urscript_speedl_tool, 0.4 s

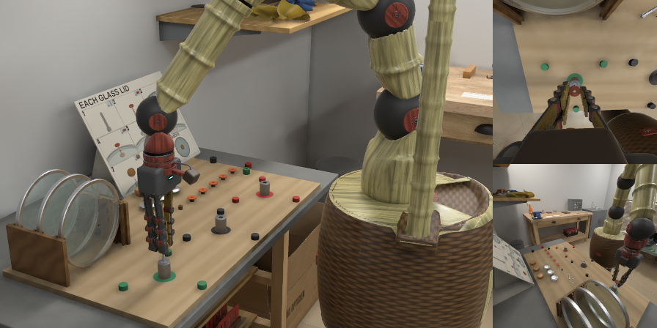R -173 668 1249, 1 100 0, 47 0 88, 23. Base. Camera 772, 0 37 93, 100 -1 0

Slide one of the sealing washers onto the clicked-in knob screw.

speedl(in_tool([0.002, -0.001, 0.010, 0.00, 0.00, 0.00]), a=5)
rq_move(221)
set_base([0.000, 0.000, 0.000])
